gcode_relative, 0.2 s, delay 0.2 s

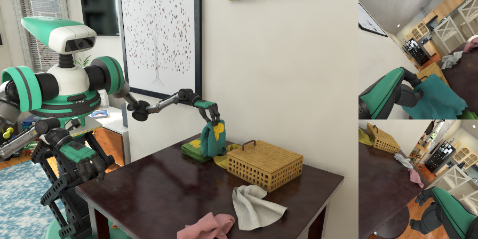R 502 -190 886, 17 5 -98, 92 35 18, 43, tips 15 18 125, 24 76 125, 6 76 126, -10 41 66, -22 39 60. L 554 425 911, 51 -3 -86, -86 6 -51, 2, tips 16 -41 123, 24 -57 125, 7 -59 126, -10 -43 56, -22 -42 51. Camera 1264 -603 1352, -63 71 -32, 75 66 -3

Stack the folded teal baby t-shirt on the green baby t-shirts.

T1 G91 G1 X0.0 Y0.0 Z0.0 A0.0 B0.0 C0.0 S43.7
T2 G91 G1 X-13.2 Y1.0 Z-6.3 A0.1 B-2.1 C0.1 S0.0
